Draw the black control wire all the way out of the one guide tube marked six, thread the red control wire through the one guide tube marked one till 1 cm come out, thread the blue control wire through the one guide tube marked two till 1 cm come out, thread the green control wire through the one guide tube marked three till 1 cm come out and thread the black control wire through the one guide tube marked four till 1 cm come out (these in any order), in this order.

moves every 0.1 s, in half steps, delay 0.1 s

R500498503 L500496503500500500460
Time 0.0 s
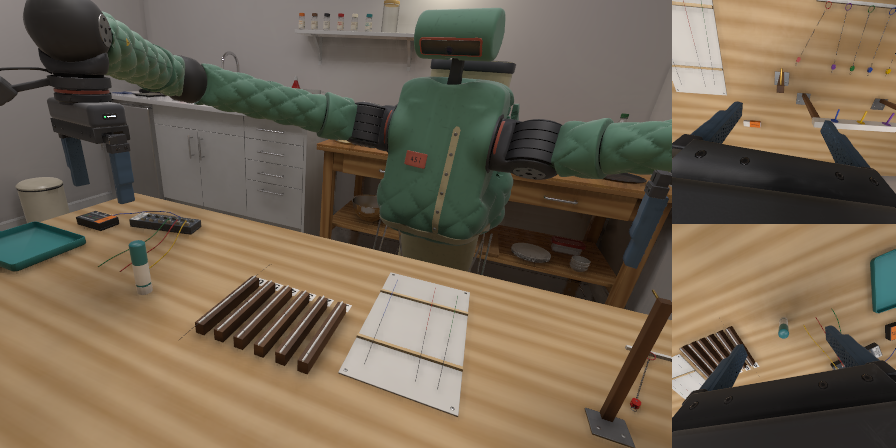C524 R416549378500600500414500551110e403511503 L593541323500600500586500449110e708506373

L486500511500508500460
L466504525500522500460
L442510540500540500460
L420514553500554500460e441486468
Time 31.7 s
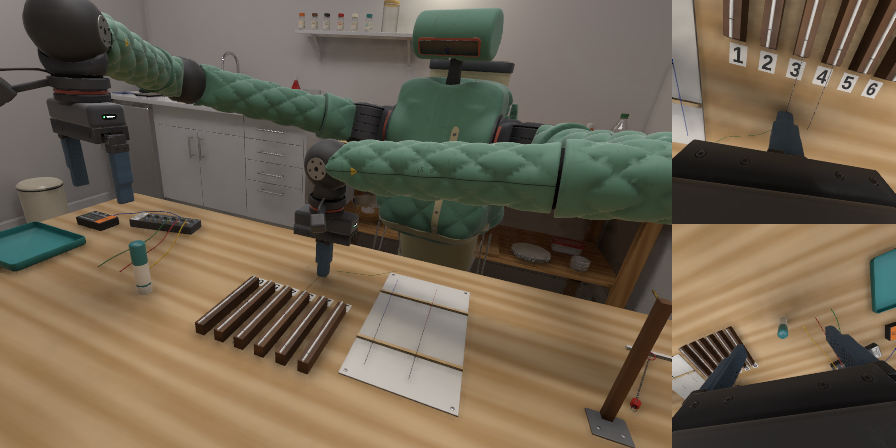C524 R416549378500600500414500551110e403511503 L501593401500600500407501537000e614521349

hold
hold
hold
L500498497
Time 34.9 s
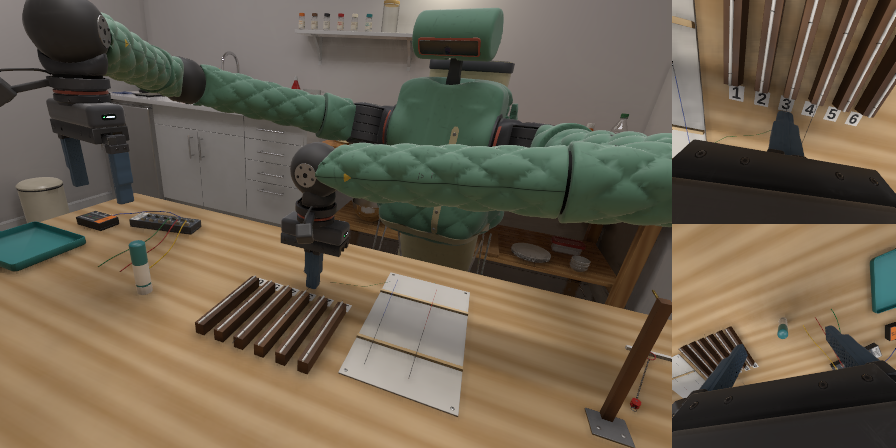C524 R416549378500600500414500551110e403511503 L497593390501600500407501537000e615522349

hold
L504498504
L508500514
L512502524
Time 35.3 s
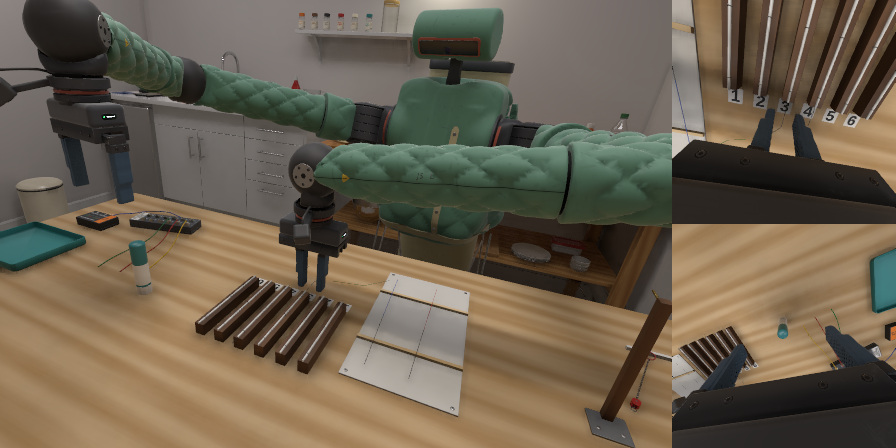C524 R416549378500600500414500551110e403511503 L496593390501600500407501537026e615522349

L511502520
L507500510
hold
hold
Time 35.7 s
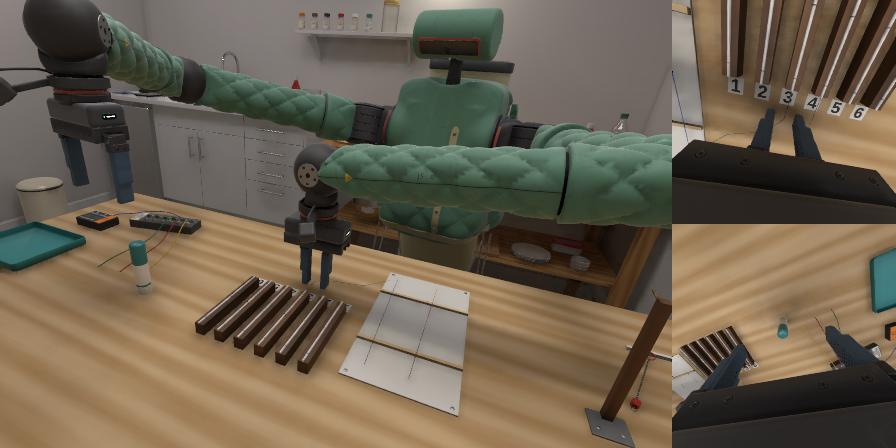C524 R416549378500600500414500551110e403511503 L498594393501600500407501537026e615522349

hold
L501496501499500501486
hold
hold
hold
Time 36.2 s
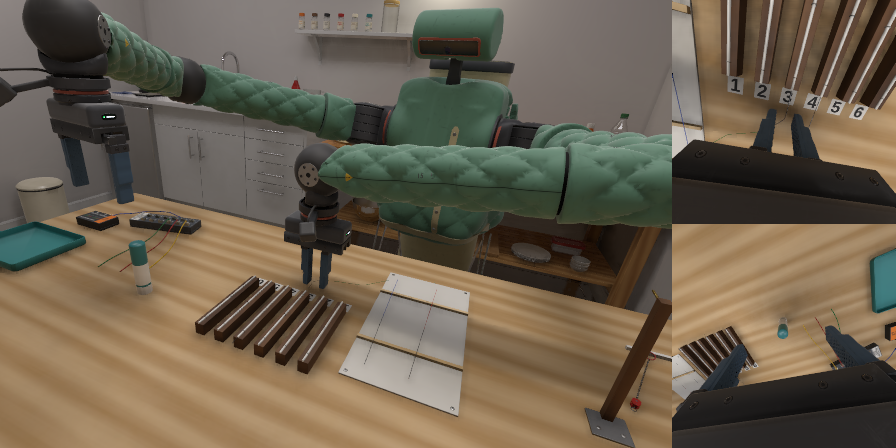C524 R416549378500600500414500551110e403511503 L498594393500600499407500537012e615522349

L503498500501500501497
hold
L503498503500500500497
hold
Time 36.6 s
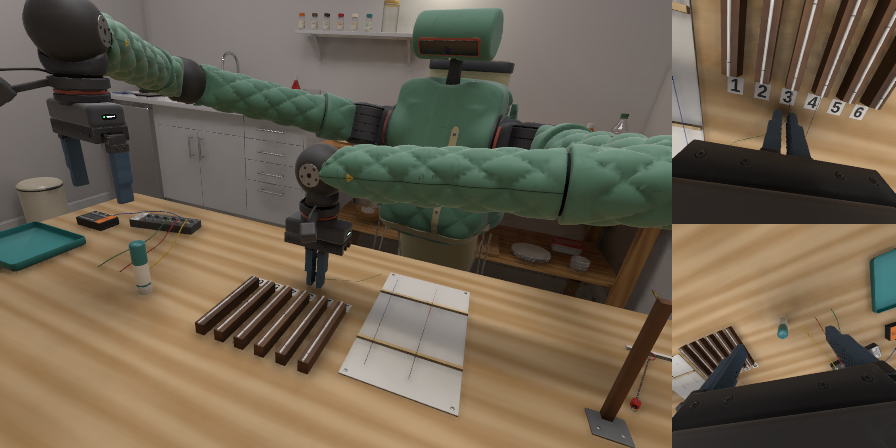C524 R416549378500600500414500551110e403511503 L498594393500600500407500537008e615523349

L503498500500498500505
hold
L503498500500500500500
L501496501500500500495
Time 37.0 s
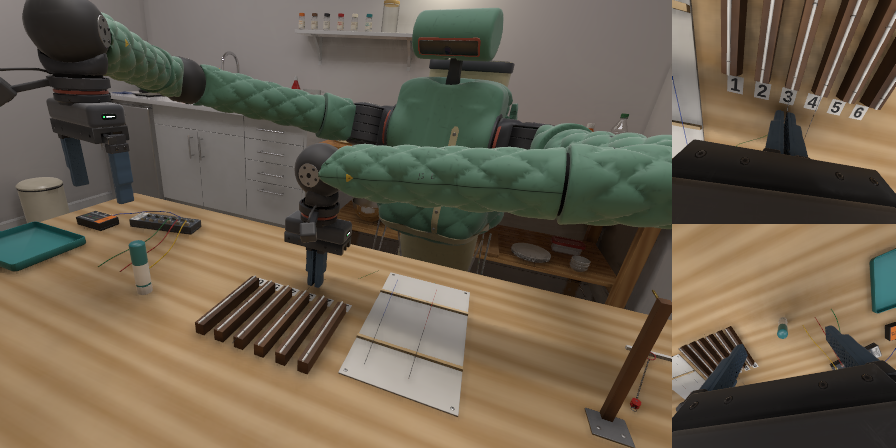C524 R416549378500600500414500551110e403511503 L498594393500600500407500537004e615523349

hold
hold
L504498501
hold
hold
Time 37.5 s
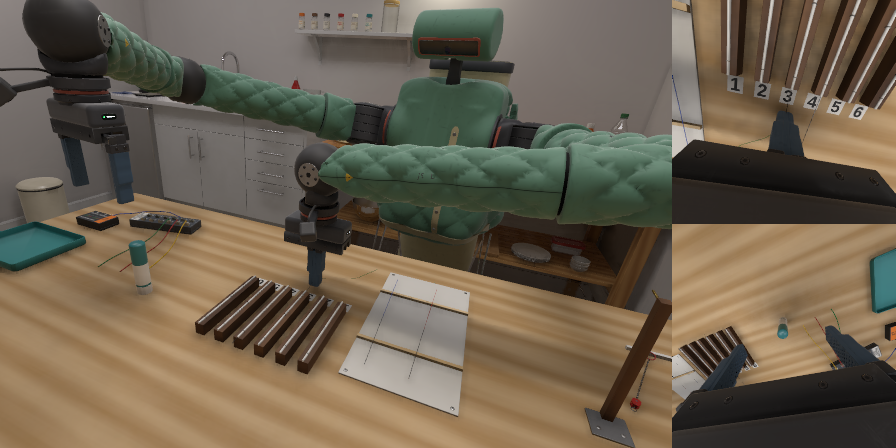C524 R416549378500600500414500551110e403511503 L498594393500600500407500537000e615522349

hold
L496498487
L492496474
L493496476e490504501
L497496483
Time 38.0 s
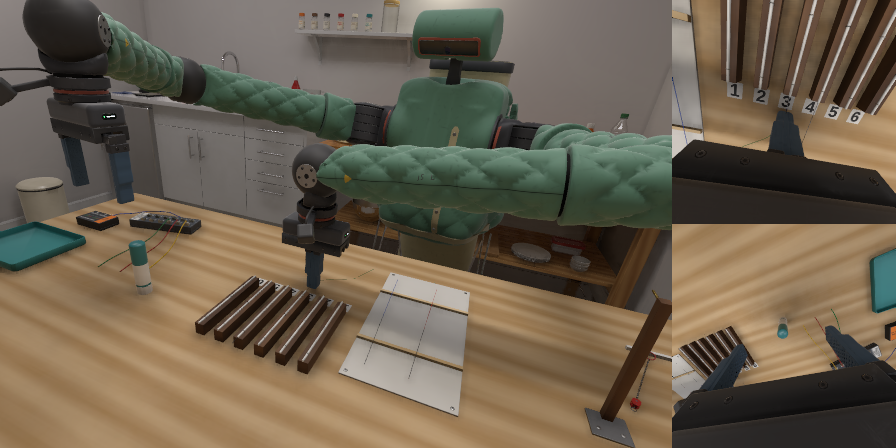C524 R416549378500600500414500551110e403511503 L497593391500600500407500537000e615523349

hold
L501496499500500500526
hold
hold
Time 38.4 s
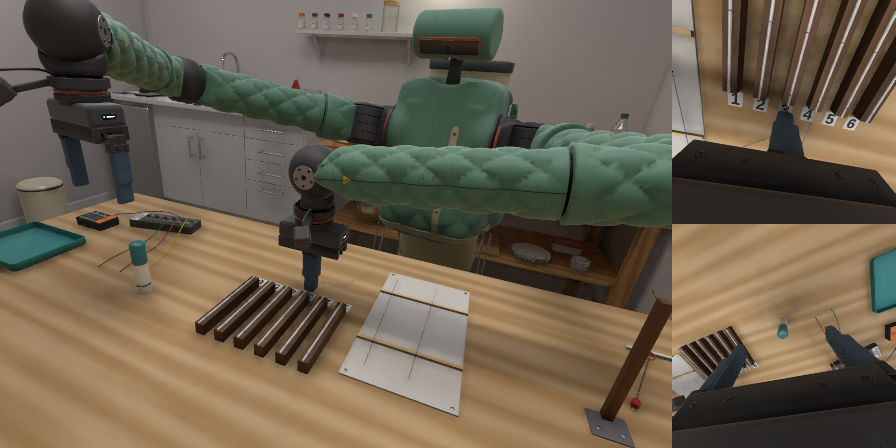C524 R416549378500600500414500551110e403511503 L496593389500600500407500537000e615522349

hold
L504498504
L510500516
L515502527
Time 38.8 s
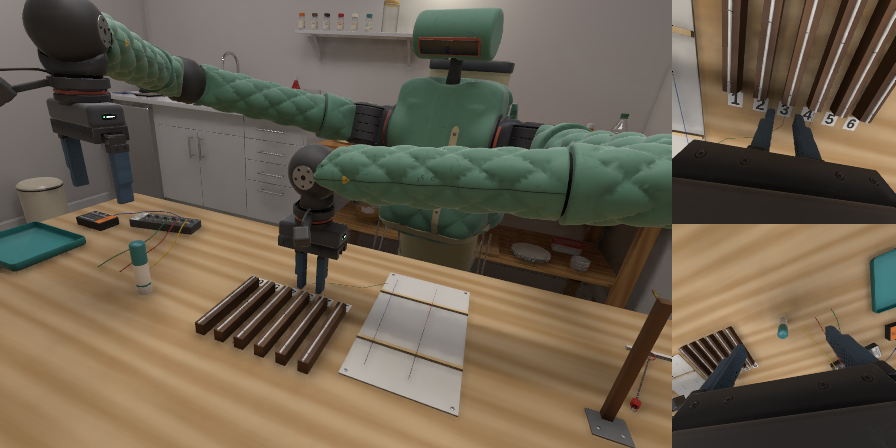C524 R416549378500600500414500551110e403511503 L496593389500600500407500537026e615522349

L514502523
L510500513
L506498506
hold
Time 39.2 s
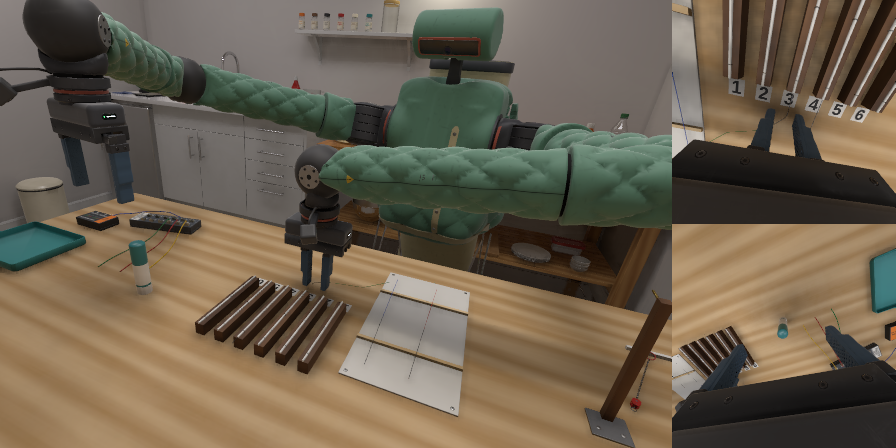C524 R416549378500600500414500551110e403511503 L498594393500600500407500537026e615523349

hold
hold
hold
L506498503496514504500
L508498503491528508494
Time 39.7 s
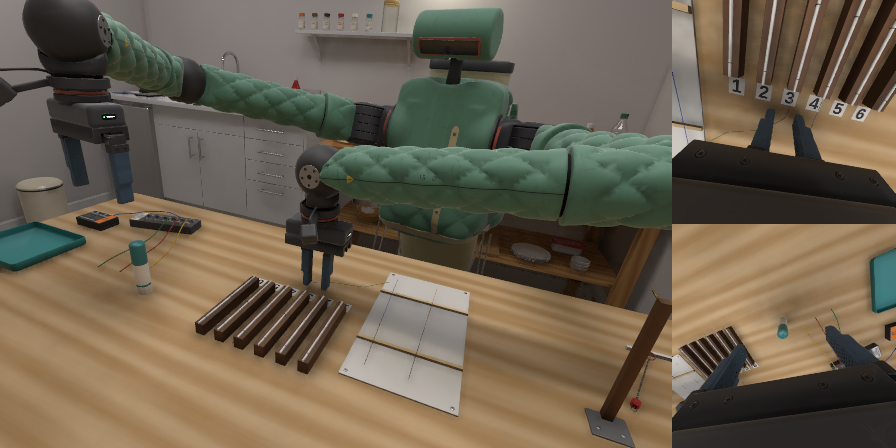C524 R416549378500600500414500551110e403511503 L498594393500600500407500538026e615523349

L513498504489540511500e517504497
L516498504487546513500e518504499
L516500504486548511500e527502496
L516500504486548511500
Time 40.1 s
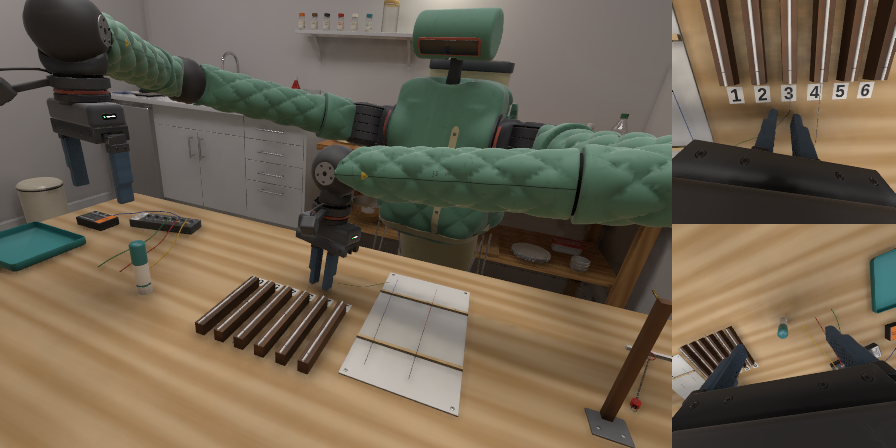C524 R416549378500600500414500551110e403511503 L500594394491599493423498563020e619522349

L514500506487548513500
L514498506487546513500
L511498503490534510500
L507498504494520506500
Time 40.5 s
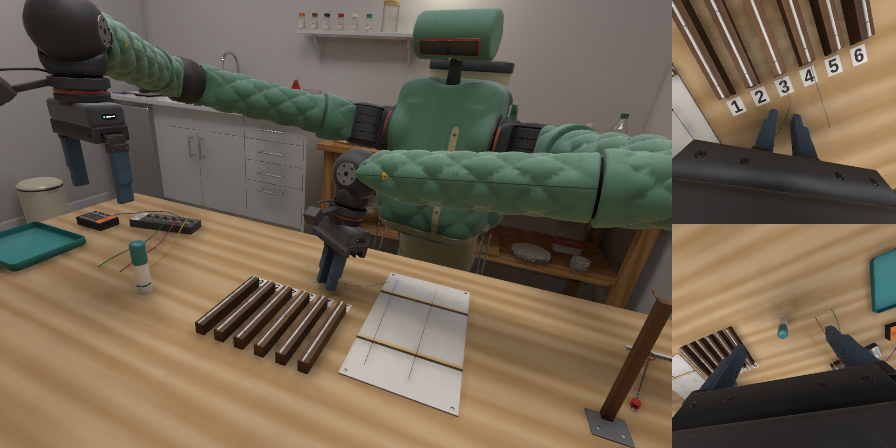C524 R416549378500600500414500551110e403511503 L503595395479597488448499585020e626523348

hold
hold
L503498500500500500500
hold
L503496500500500500480
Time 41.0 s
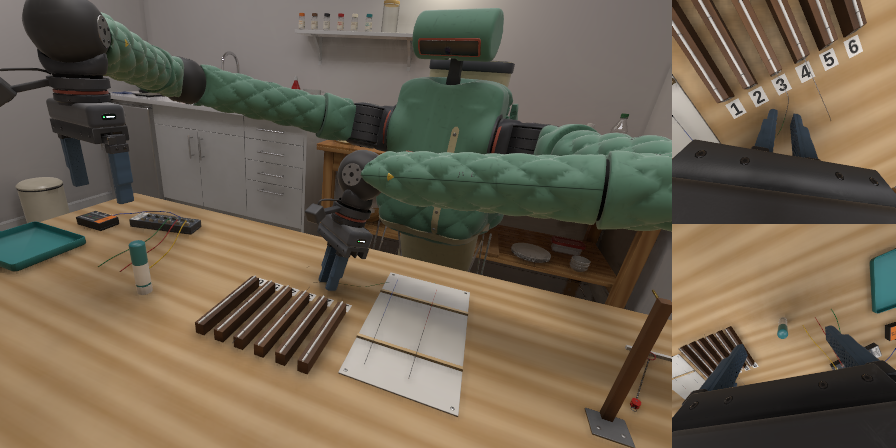C524 R416549378500600500414500551110e403511503 L503595395477597488453500588020e628523348

hold
hold
hold
hold
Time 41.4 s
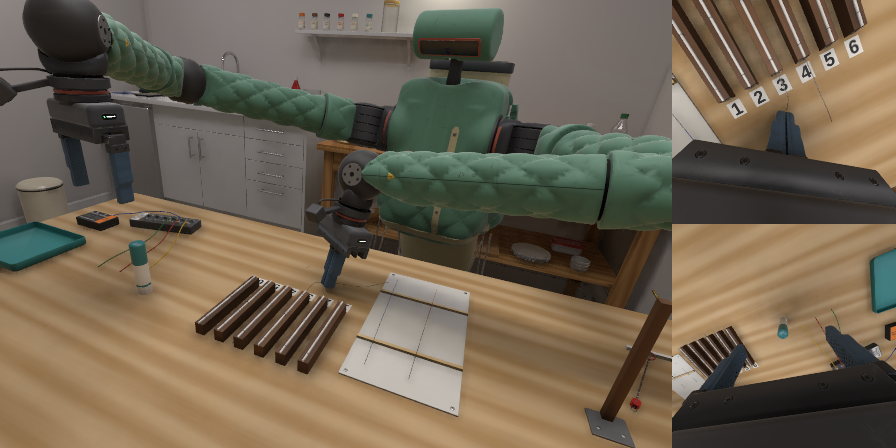C524 R416549378500600500414500551110e403511503 L503595395477597488453500588000e628523348

L501498501503492500500
L499496501506482497500
L496494501507472493500
L494494500510466490500e466498502
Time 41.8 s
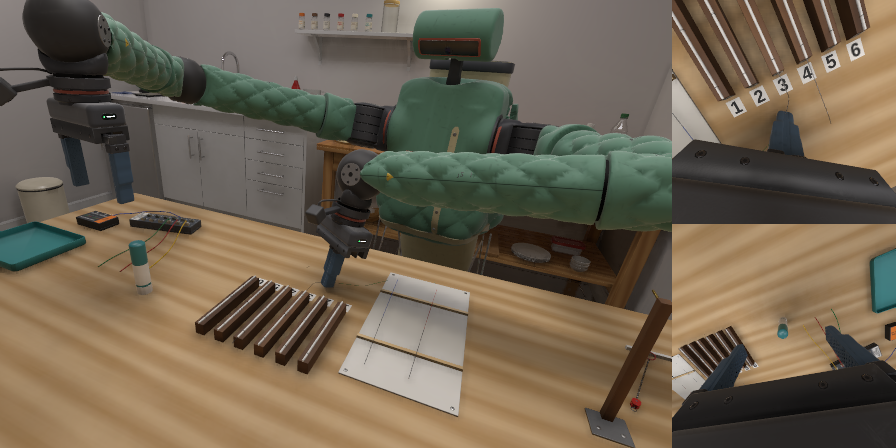C524 R416549378500600500414500551110e403511503 L503595395479597488448499585000e627523348

L493494499510464490500
L493494499511464492500
L493494499511464492500
L493494499510464490500
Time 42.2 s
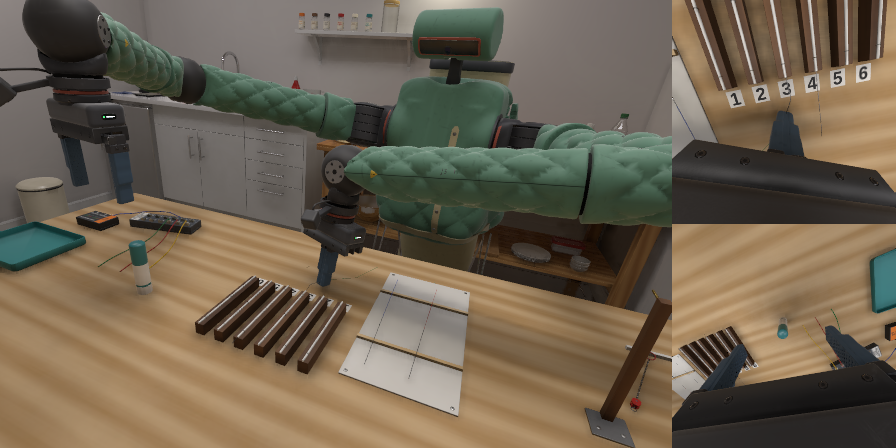C524 R416549378500600500414500551110e403511503 L501594394488599491428497569000e622522348

L492492497510464490500
L492494497509464492500
L493494499509468492500e479506501
L493496499507476493500
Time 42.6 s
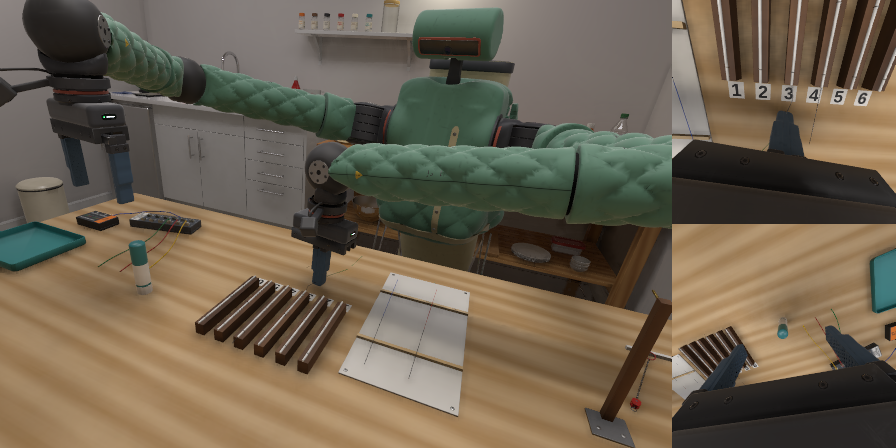C524 R416549378500600500414500551110e403511503 L499593394497600497412498548000e617522349

L497496500504486496500
hold
L503496500
hold
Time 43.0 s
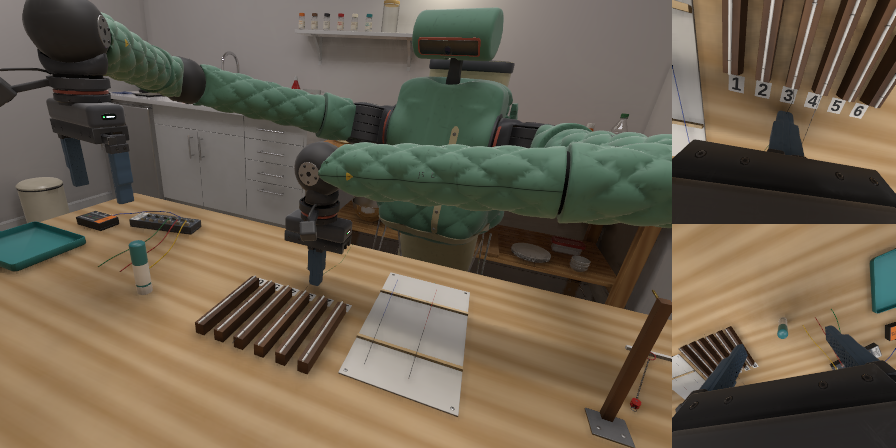C524 R416549378500600500414500551110e403511503 L498593393500600500407500537000e615522349

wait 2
L500498494
L499498490
L497496486
L497496486
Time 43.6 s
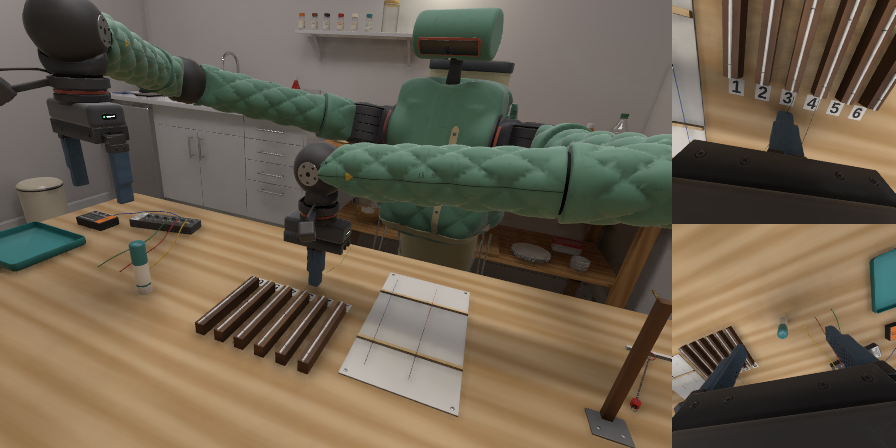C524 R416549378500600500414500551110e403511503 L497593392500600500407500538000e615522349

L497498486
L499498490
L500498494
hold
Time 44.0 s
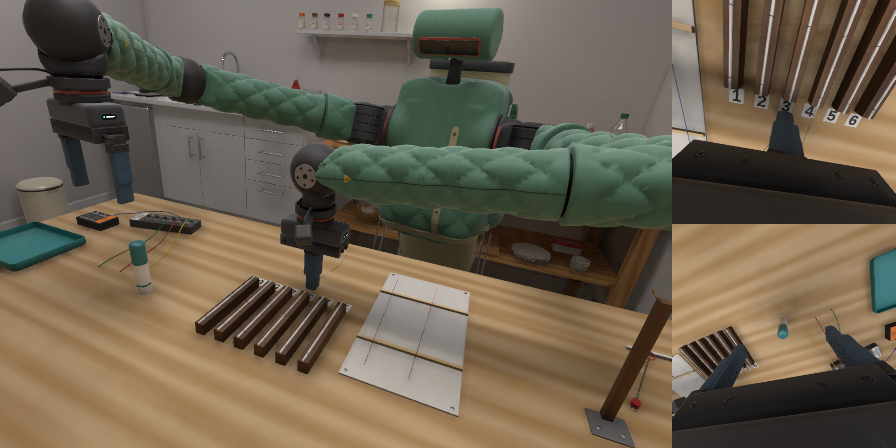C524 R416549378500600500414500551110e403511503 L497593389500600500407500538000e615523349

hold
hold
L507496507
L508496514
L510496519e497500500
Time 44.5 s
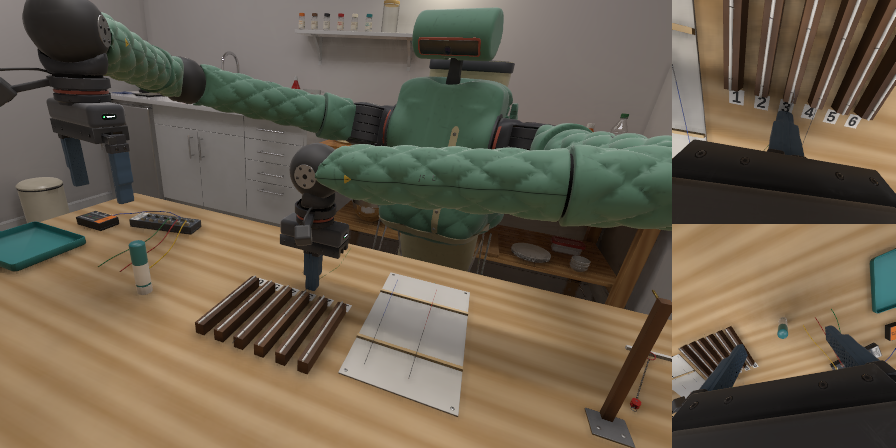C524 R416549378500600500414500551110e403511503 L497593390500600500407500538000e615523349

L510498519499502501500
L511498514497512503500
L513498510494522506500
L513500507491530508500
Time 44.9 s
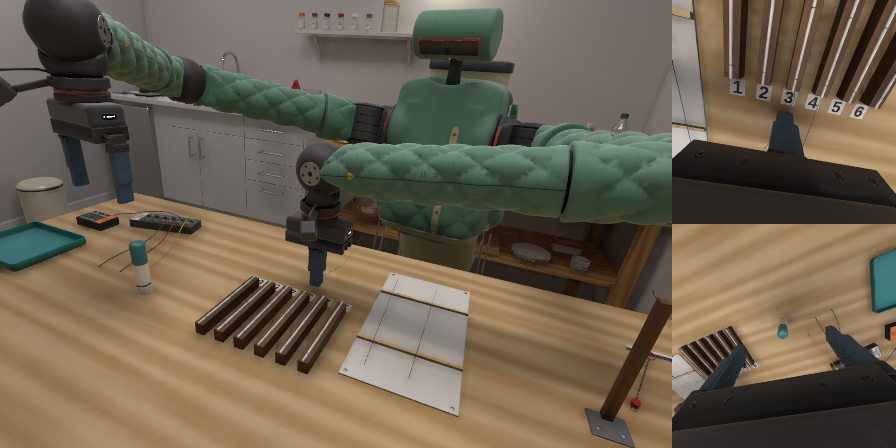C524 R416549378500600500414500551110e403511503 L498593393499600499409500541000e616522349

L513502507491532508500
L513500507490534507500
L513500507490534507500
L511500506491532508500e517504497
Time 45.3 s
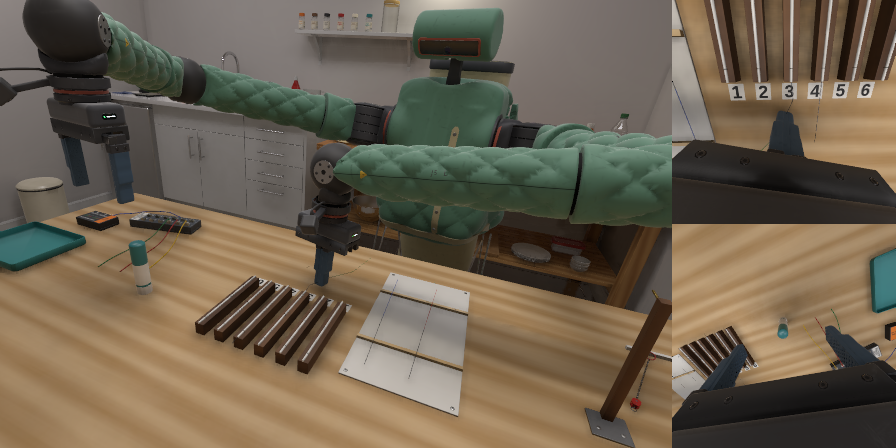C524 R416549378500600500414500551110e403511503 L501594394493600493421499561000e619522349

L510502504491530508500
L510500504491528508500
L510500504493524504500
L507498501494518503500
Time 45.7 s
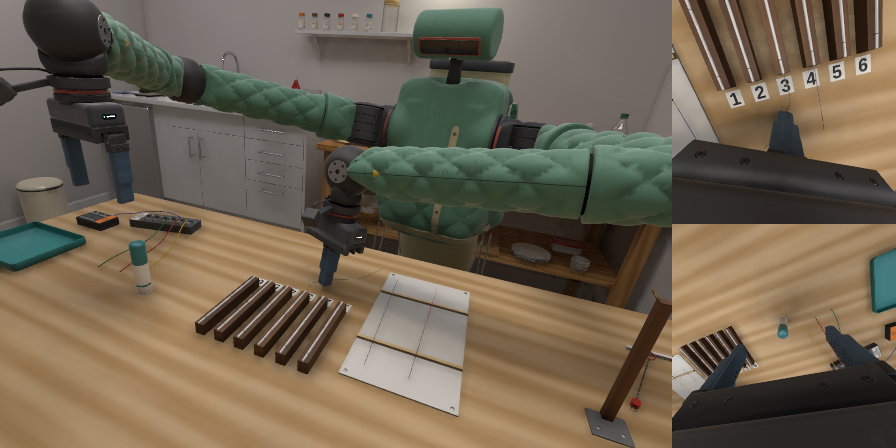C524 R416549378500600500414500551110e403511503 L502594395485598489436499577000e623522348

L504498501497512503500
hold
hold
hold
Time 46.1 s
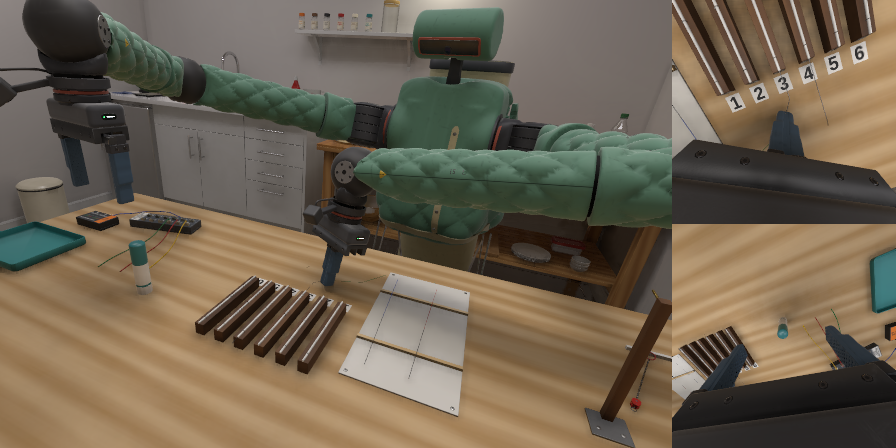C524 R416549378500600500414500551110e403511503 L503594395482598488444500583000e625522348

hold
hold
L501498501
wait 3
L501498501500500500510
L501498501500500500507
hold
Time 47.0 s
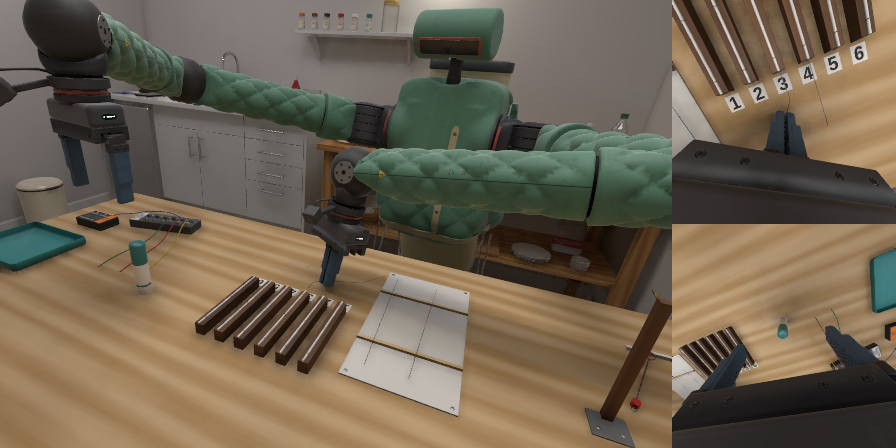C524 R416549378500600500414500551110e403511503 L503595395483598488444500583010e625522348

hold
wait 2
L504496501500500500508
hold
hold
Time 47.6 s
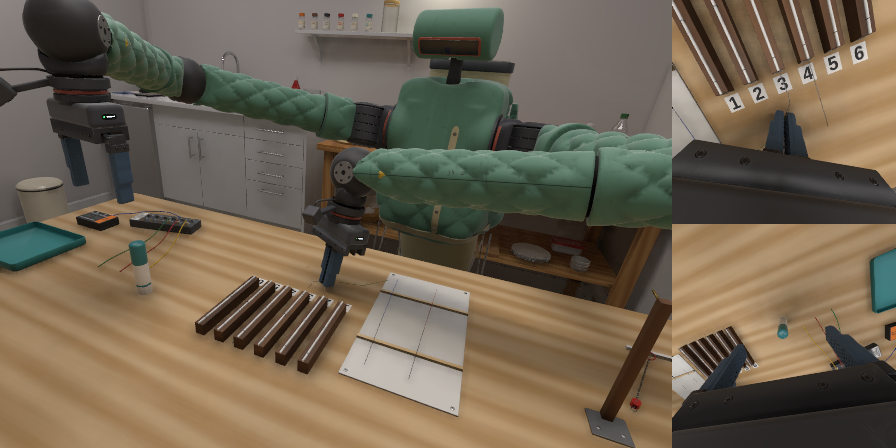C524 R416549378500600500414500551110e403511503 L503595395483598488444500583004e625522348

hold
L499498499504502504500
L493496496511506509500
L490494493517508512500
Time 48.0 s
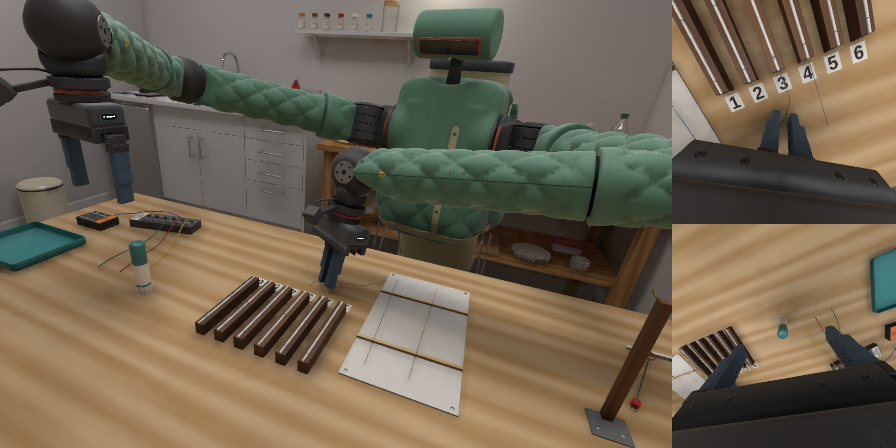C524 R416549378500600500414500551110e403511503 L503595395482598489444499583012e626523348

L489494491520508514500
L487494493521508516500
L489494494520508514500
L493494496515508510500
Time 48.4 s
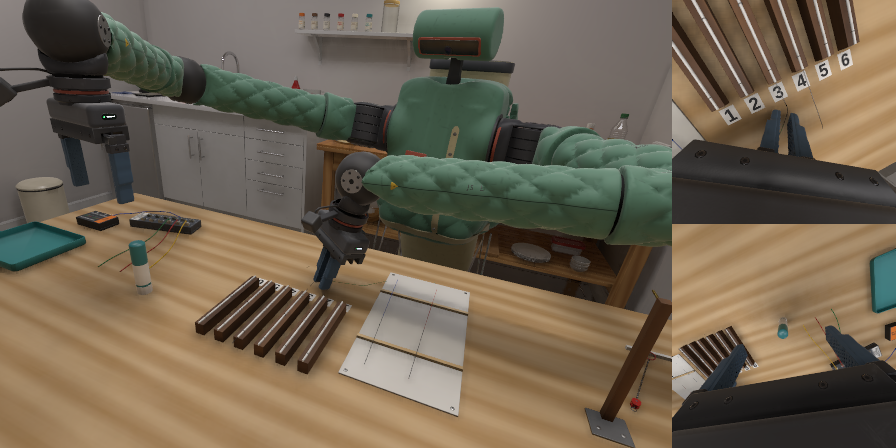C524 R416549378500600500414500551110e403511503 L500594394473596504450482585012e632529347

L496496499510504507500
L497496500504502504500
hold
hold
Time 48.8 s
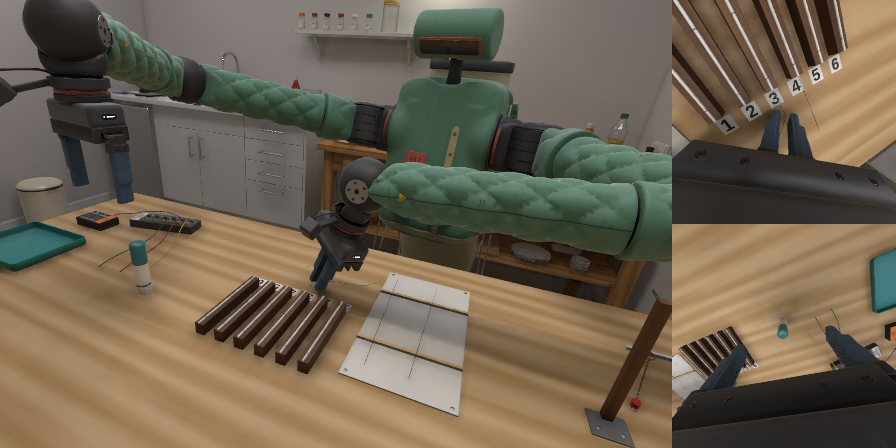C524 R416549378500600500414500551110e403511503 L498593393468594512454473585012e635534347

hold
L504498501500500500496
L504498504500500500488
hold
L503496503501498501500
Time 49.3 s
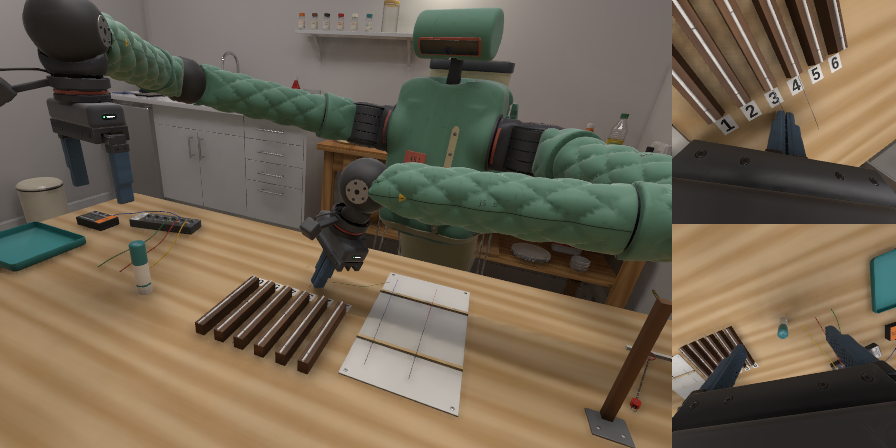C524 R416549378500600500414500551110e403511503 L499594393468594512454473585000e636534347

L501496501504486499500e494498500
L501496501509474497500
L497496503513464496500
L497494503514458495500
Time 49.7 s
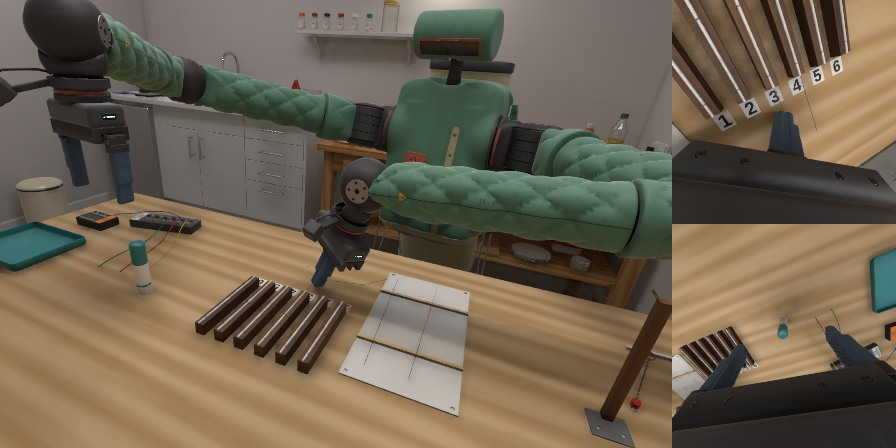C524 R416549378500600500414500551110e403512503 L498594394468594512446471579000e635533347

L497494503516456493500
L496494504516454493500
L496496504514456495500e486502500
L496496504514456495500
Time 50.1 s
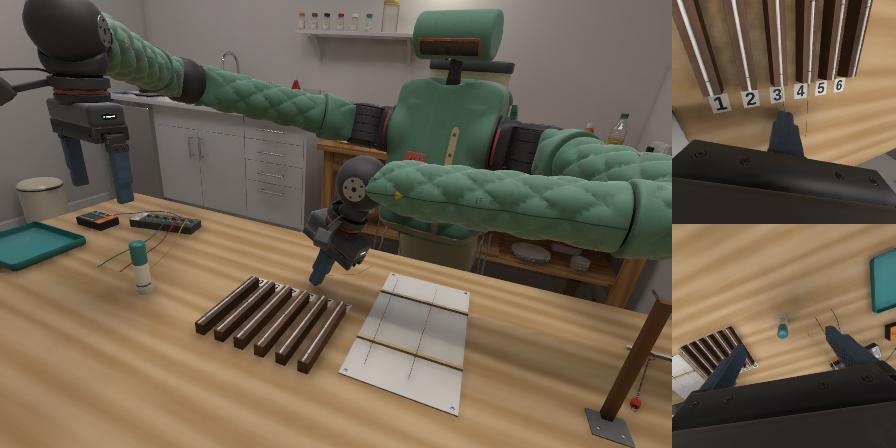C524 R416549378500600500414500551110e403512503 L497593394468594513424467555000e634533347

L496494501516456496500
L496496501517456495500
L496494501516456493500e486504500
L494494503514456495500
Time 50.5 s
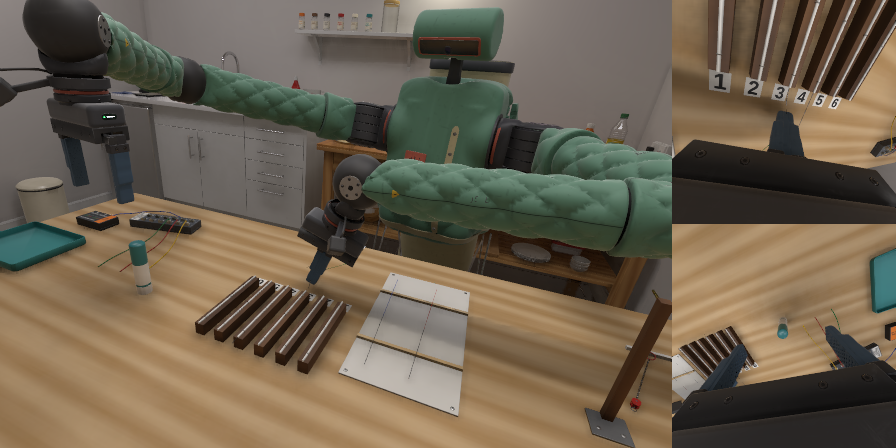C524 R416549378500600500414500551110e403511503 L496592394468594513409466524000e633533347

L496494501514454495500
L499496501516454493500e489506500
L497496500516456493500
L497496500517454495500
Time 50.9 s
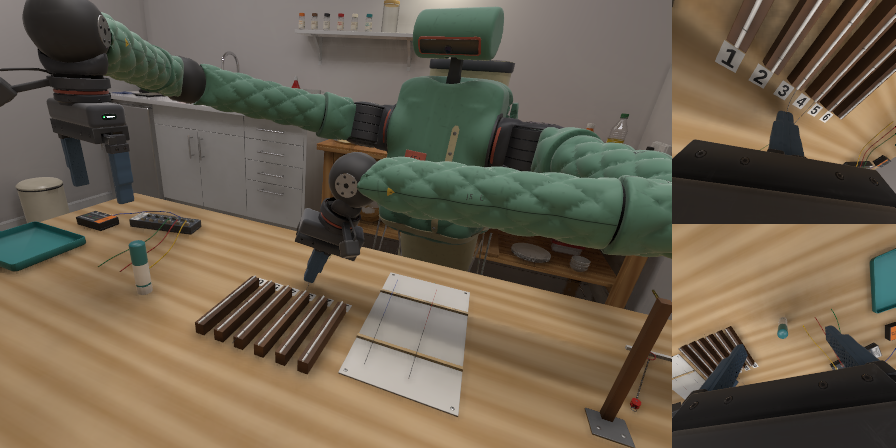C524 R416549378500600500414500551110e403511503 L494592395468594513405469490000e631532347

L497498500514456495500e492504500
L497496500513460496500
L497494500513464496500
L500494500510470496500
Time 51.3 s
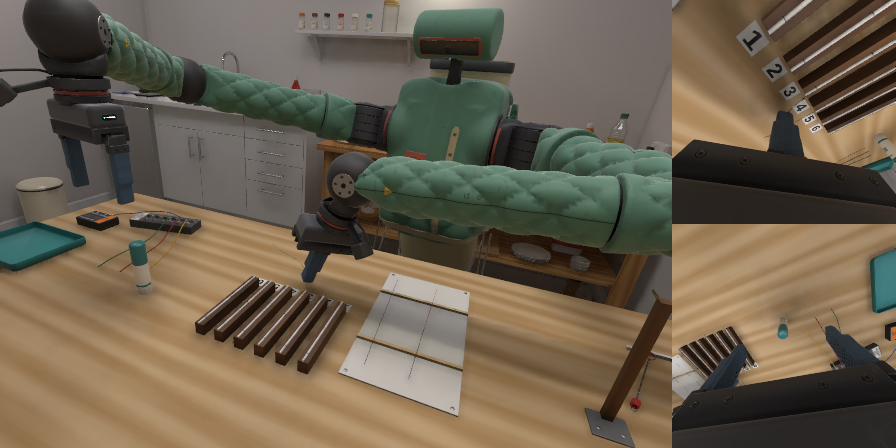C524 R416549378500600500414500551110e403512503 L493592394468594513413476457000e630532347

L503498500506482497500
L501498501
hold
hold
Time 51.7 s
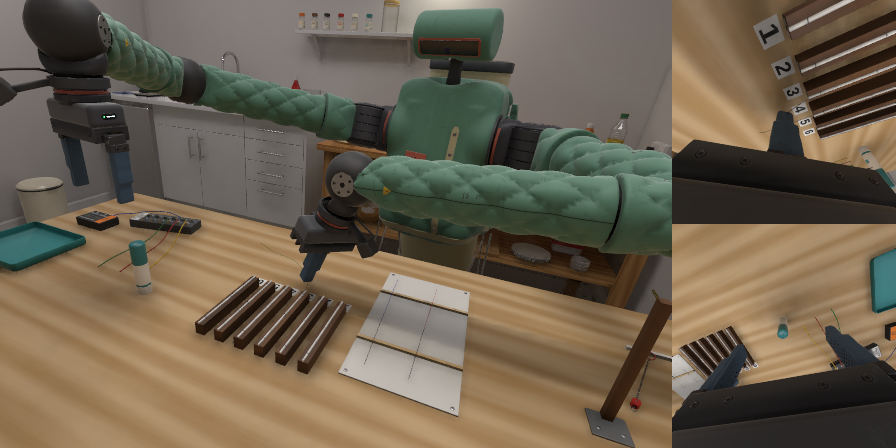C524 R416549378500600500414500551110e403511503 L493592394468594513419480444000e630532347

L508500500494512497500
L517502500487528493500
L521504502478556488500e479482501
L523504500470584490500e470478504
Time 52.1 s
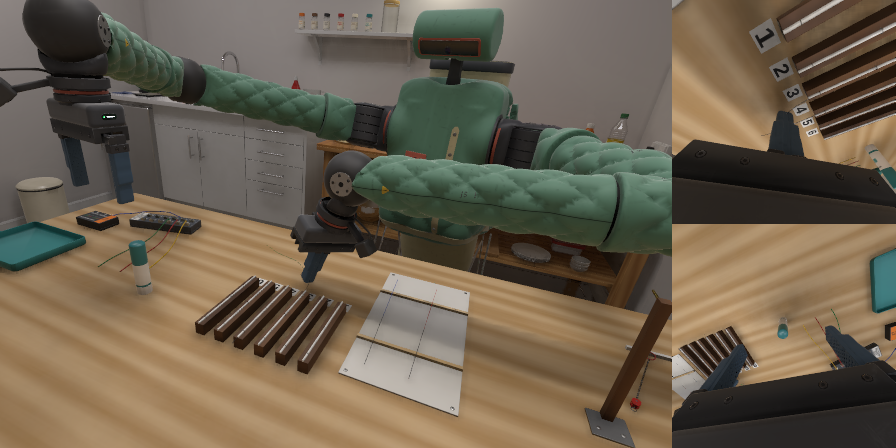C524 R416549378500600500414500551110e403511503 L494592394471595512414480453000e629531347

L523502497470600493500e482490501
L523502495473608495500e493504499
L521500493476610501500e501508499
L517500492480610505500e507512499
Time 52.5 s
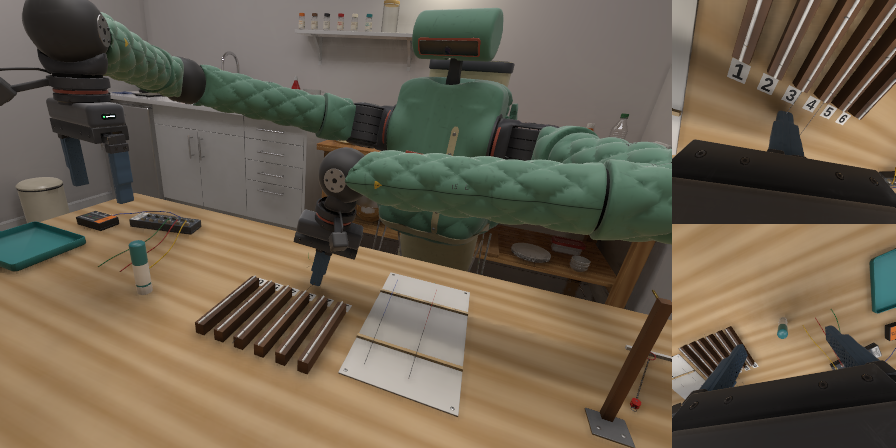C524 R416549378500600500414500551110e403511503 L498593394483598507404482522000e626527348

L513500490482608507500e510512499
L510500490482608507500e507512499
L507498493484596507500e504514499
L506496494489572506500e504510499
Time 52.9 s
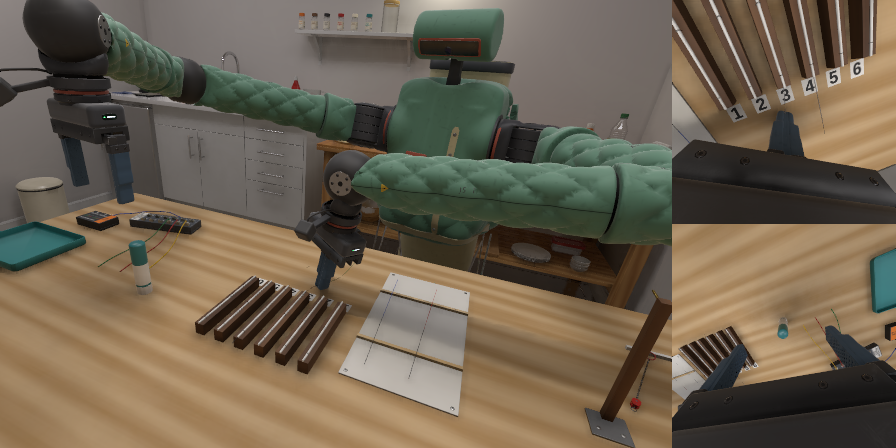C524 R416549378500600500414500551110e403512503 L501594392484598506449486585000e629528347

L503498500496526501500
L497496506504476499500
L491494511510434496500
L491496514514412495500e479500501
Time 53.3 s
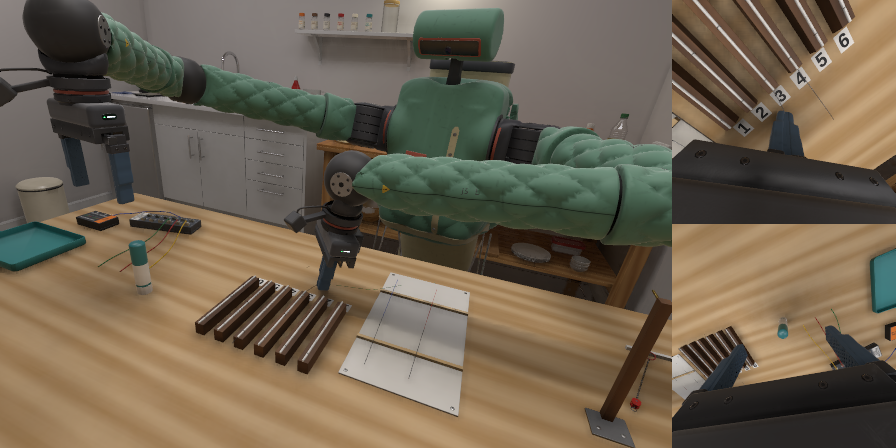C524 R416549378500600500414500551110e403511503 L501594391484598507469488594000e629528347

L490494513514416495500
L493494510511434497500
L497496506507460499500
L500498503
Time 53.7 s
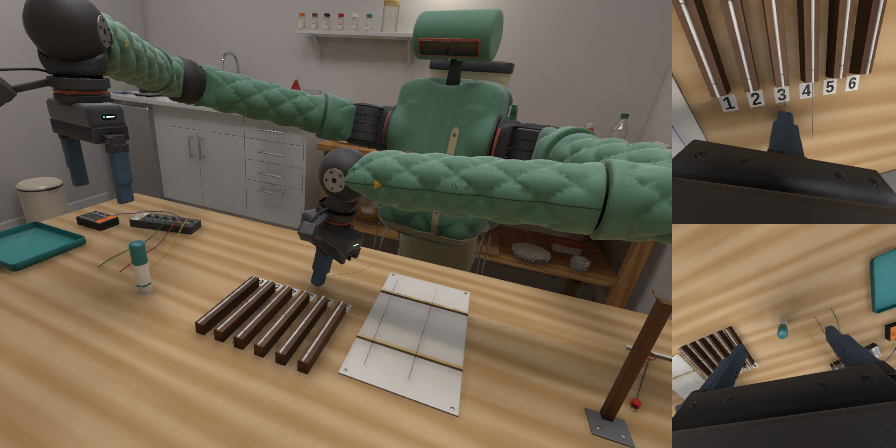C524 R416549378500600500414500551110e403512503 L498593394484598506423483562000e626527348

L501498501500496500500
hold
hold
L503496500500500500510
